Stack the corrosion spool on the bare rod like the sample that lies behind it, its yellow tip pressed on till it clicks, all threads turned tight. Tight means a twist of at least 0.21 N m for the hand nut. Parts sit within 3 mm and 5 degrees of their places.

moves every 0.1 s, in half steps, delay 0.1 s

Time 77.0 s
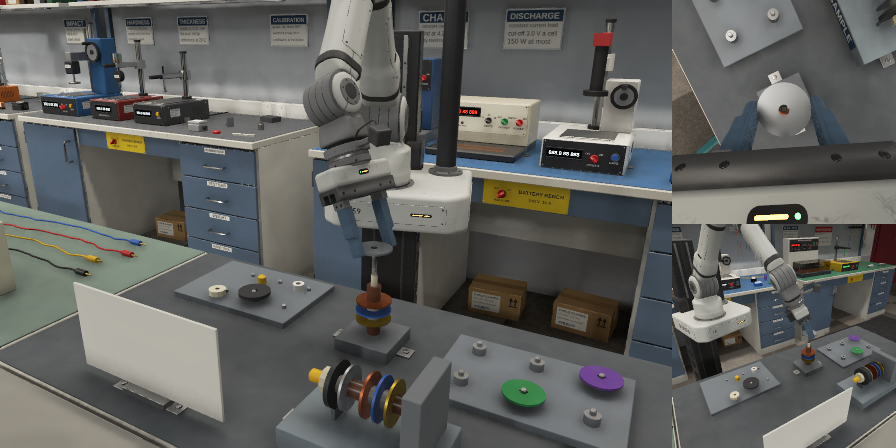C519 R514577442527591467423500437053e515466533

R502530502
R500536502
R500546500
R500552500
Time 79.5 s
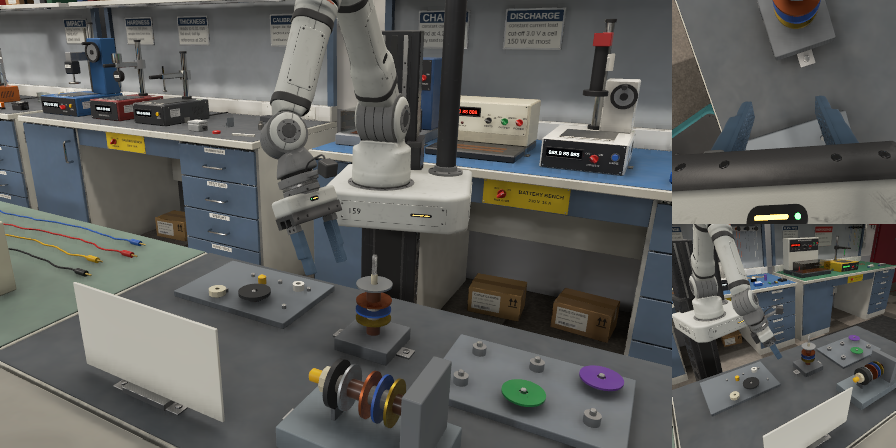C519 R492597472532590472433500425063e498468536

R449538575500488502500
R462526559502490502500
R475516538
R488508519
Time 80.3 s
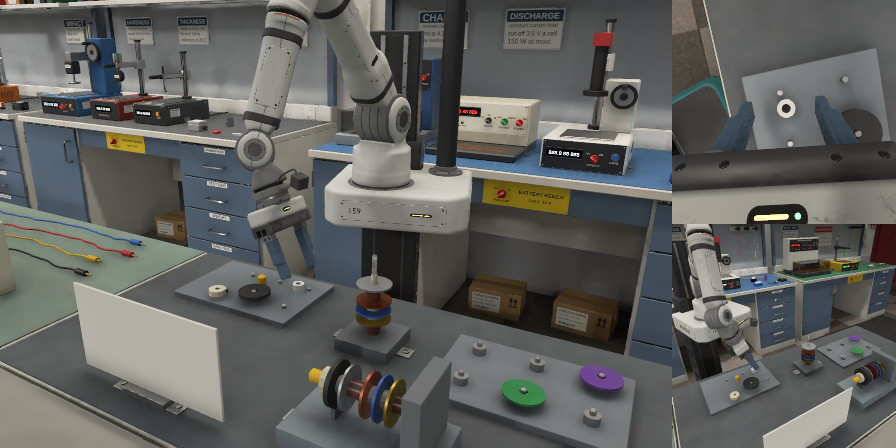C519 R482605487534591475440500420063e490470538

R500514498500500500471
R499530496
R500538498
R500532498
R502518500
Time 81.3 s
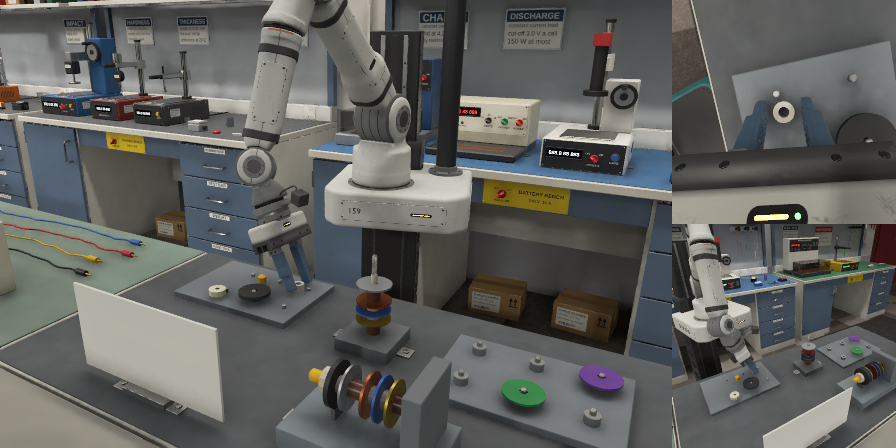C519 R482612486534591475440500420034e487475534

hold
hold
hold
hold
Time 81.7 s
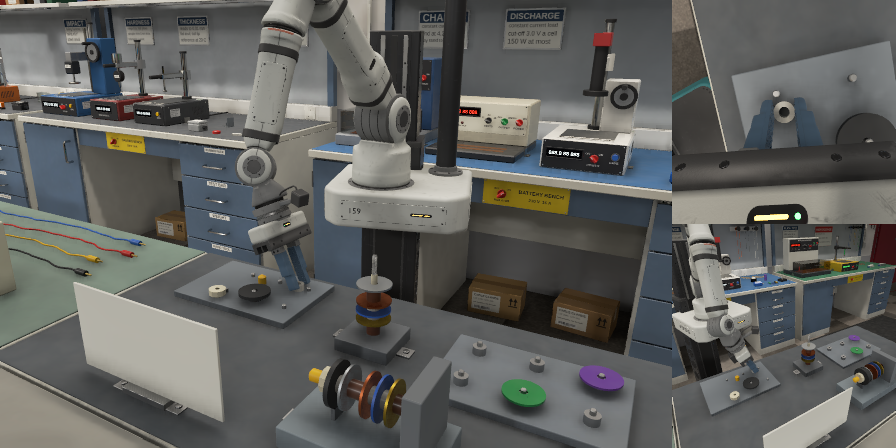C519 R482612486534591475440500420020e487475534

hold
R500492502
R500478502
R503454495
R511432483500502500500
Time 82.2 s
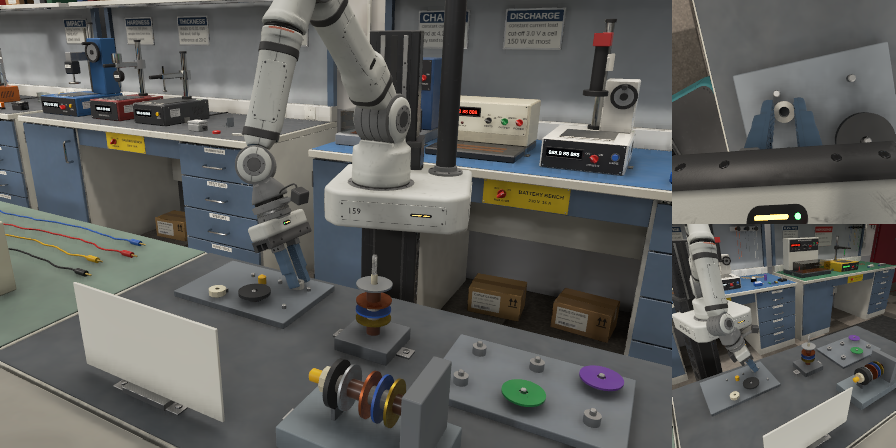C519 R482609486534591475440500420020e489472536

R525424466500506500500
R540430446500510500500
R549438432500512500500
R551442425500512500500
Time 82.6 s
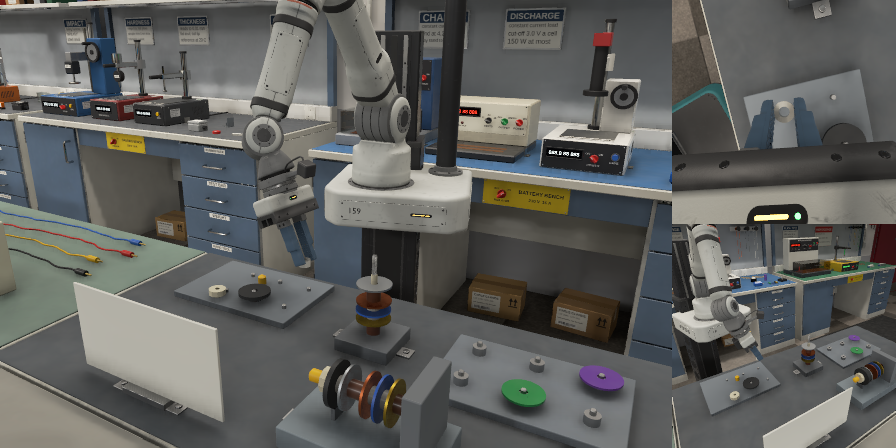C519 R488595478532591473436500423020e499466540

R553442425500512500500
R555442423500514500500
R555444423498514498500
R555446425498514498500
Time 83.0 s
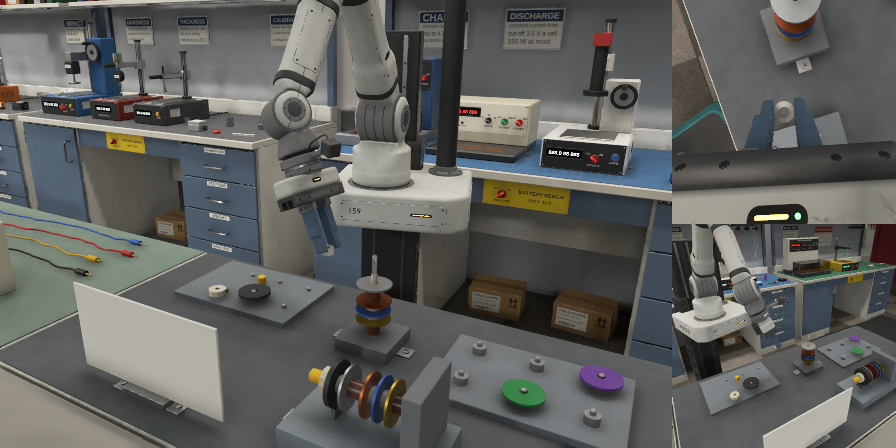C519 R499583463529591471429500430020e508463540

R555454425498512500500
R557466422500510500500
R550482430500508500500
R536494447
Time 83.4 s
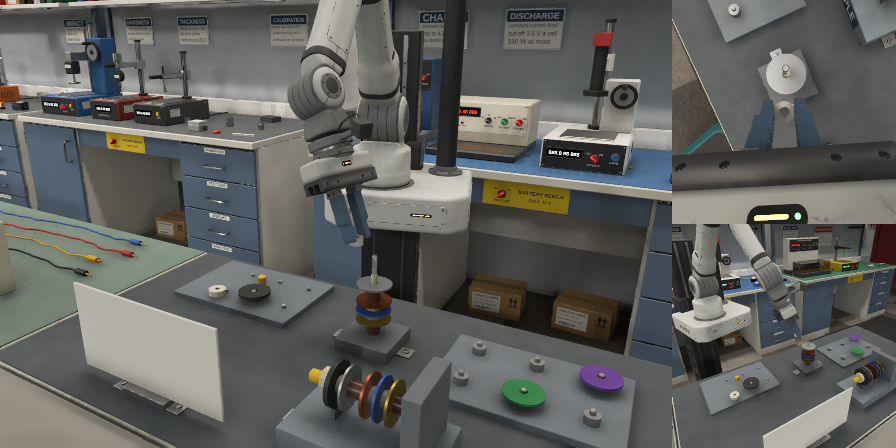C519 R511575448527591468424500435020e514464536

R520498471
hold
R502500498
hold
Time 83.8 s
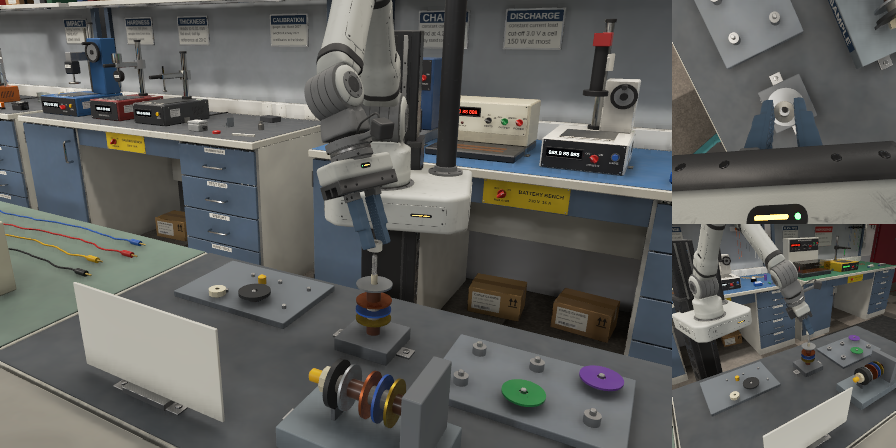C519 R514574442527591468423500436020e515466534

hold
R500508500
R500518500
R500528500
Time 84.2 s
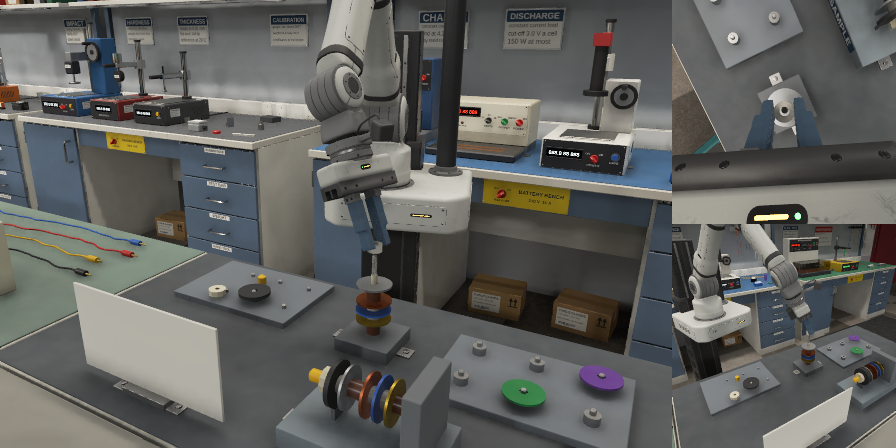C519 R514576442527591468423500436020e515466533

R500534500
R500544502
R500550500500502500500
R500544500
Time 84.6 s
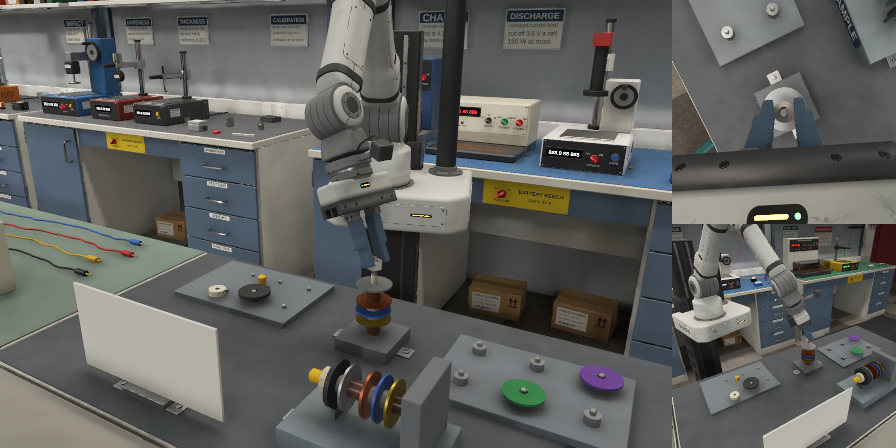C519 R514585442527591468423500436020e514470529

R500528500
hold
hold
R500502500
hold
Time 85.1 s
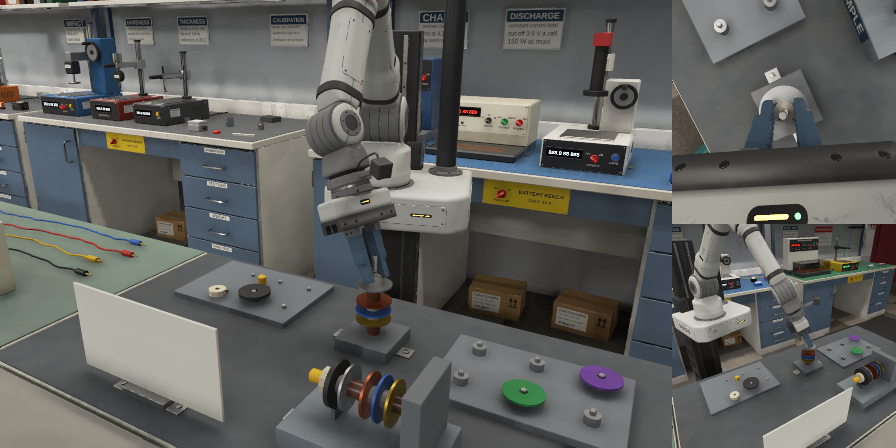C519 R514588442527591467422500437020e514471527

hold
R500500500500500500540
R500500500500500500540
R500498500500500500540
R498496502500500500540
R492486510500500500540
R480478523
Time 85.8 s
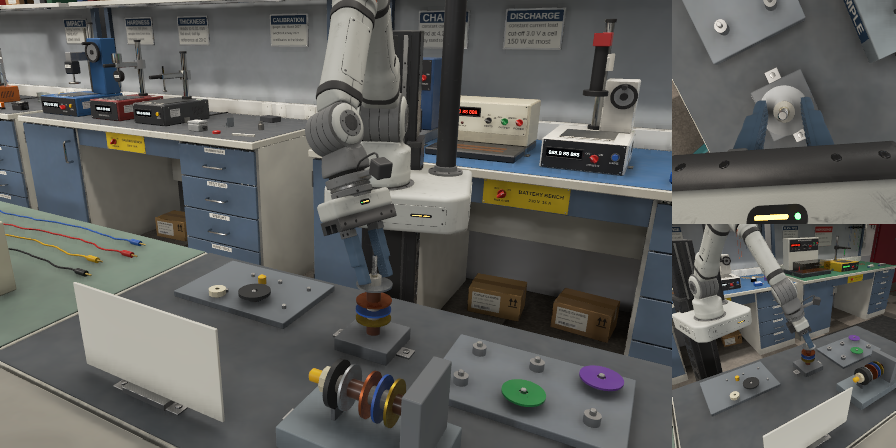C519 R514588442527591467423500437043e514470528

R457476540500504500500
R435484557500508500500
R417510563500512500500
R410536558500514500500
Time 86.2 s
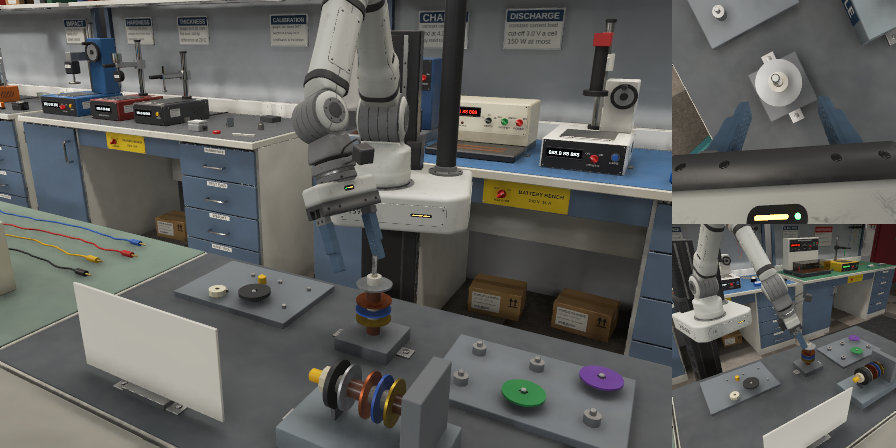C519 R504584451525591466420500440070e509466535

R407552555500516500500
R407554555500518500500
R408552559500518500500
R408550557502516500500
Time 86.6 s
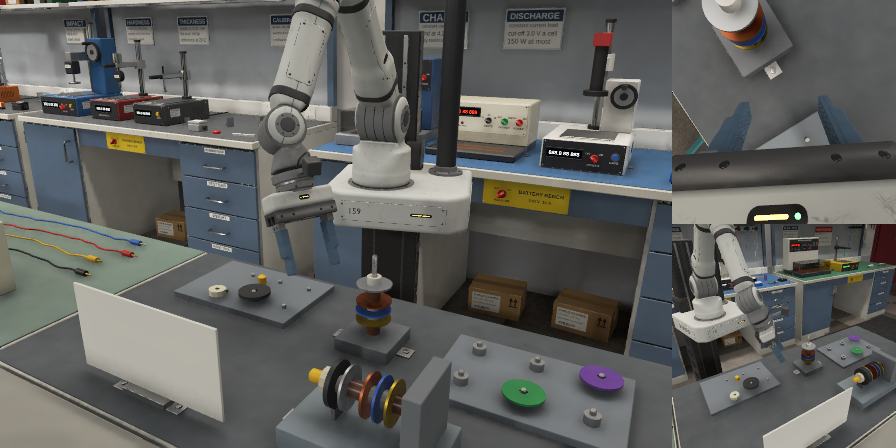C519 R486594462522590463414500449070e498469535

R407544555502514502500
R411536554500512502500
R430526546
R451516531500504500500
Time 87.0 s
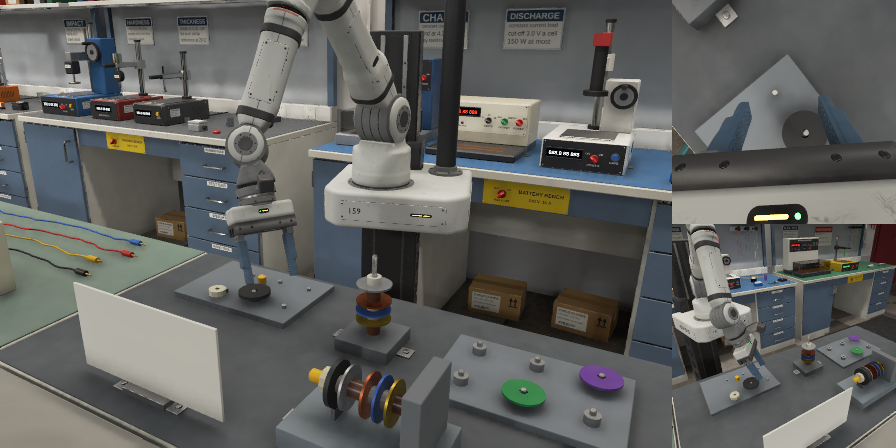C519 R467603474518591461409500457070e487473537

R476506513
hold
hold
R500500500
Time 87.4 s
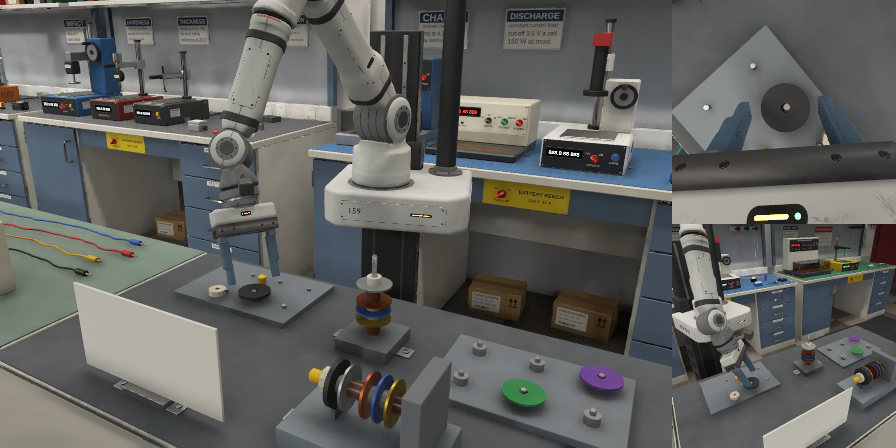C519 R463604476518591461409500458070e485473538

hold
R500508500
R500524500
R500534498
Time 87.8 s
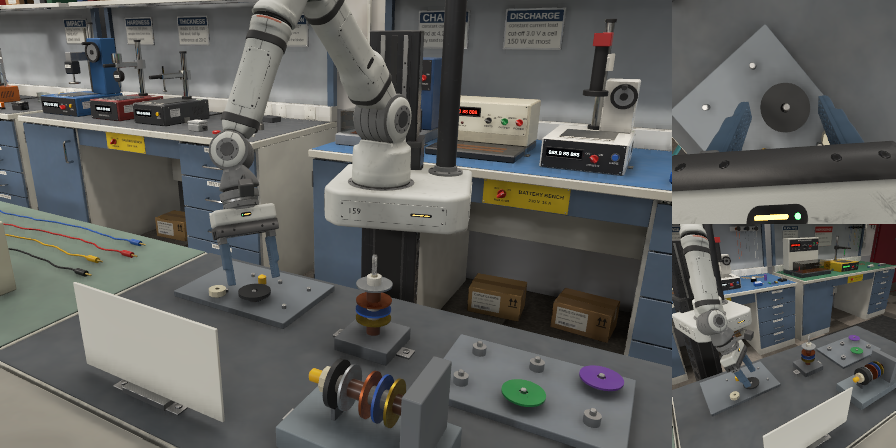C519 R463606476518591461409500458070e484474537

R500536500
R500524500
R500512502
hold
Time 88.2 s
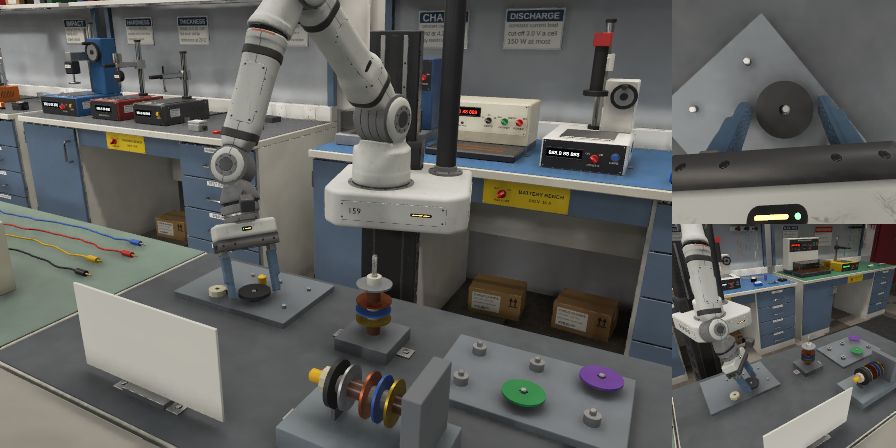C519 R463611476518591462409500458070e482478534

R500500500
hold
R500500500500500500481
hold
hold
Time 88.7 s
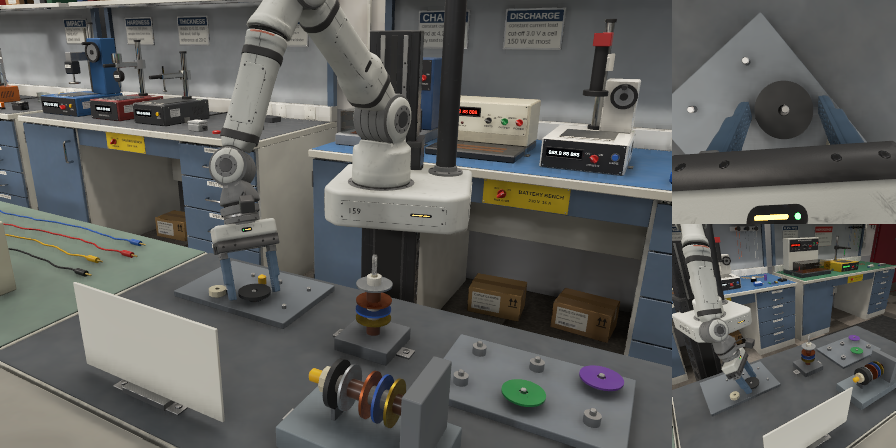C519 R463611476518591462409500458063e482478534

hold
R500496500
R500482500
R503464497
